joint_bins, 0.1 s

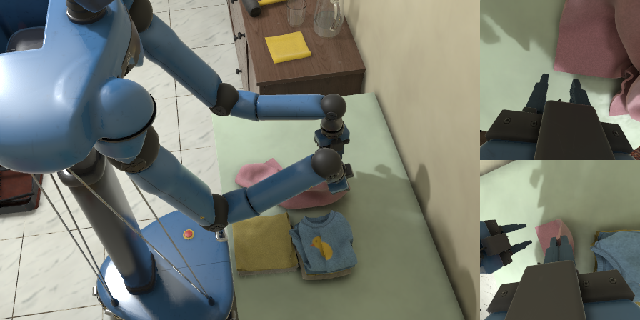R joints -4 17 103 15 -98 9, 591 -121 950, 34 29 -89, 6 -96 -29, 6. L joints -19 32 69 3 -96 -62, 606 23 871, 7 -7 -100, -99 -16 -5, 40. Torso joints 695. Base. Camera 254 -877 2172, 4 58 -81, 99 -13 -5

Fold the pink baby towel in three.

128 128 128 128 128 128 19 126 132 117 126 132 131 108 128 128 128 128
